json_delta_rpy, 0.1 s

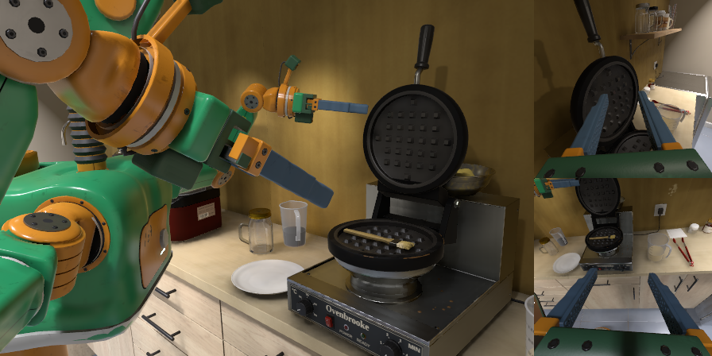R 320 -203 417, 56 66 -50, 68 -71 -18, 80. L 497 275 452, 97 -20 -14, -20 -98 2, 46. Camera 316 -559 495, -2 98 -21, 100 1 -5

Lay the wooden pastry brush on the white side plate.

{"left": {"position": {"x": -4.5, "y": -5.4, "z": -15.5}, "rotation": {"roll": 1.3, "pitch": 3.0, "yaw": -2.6}}}
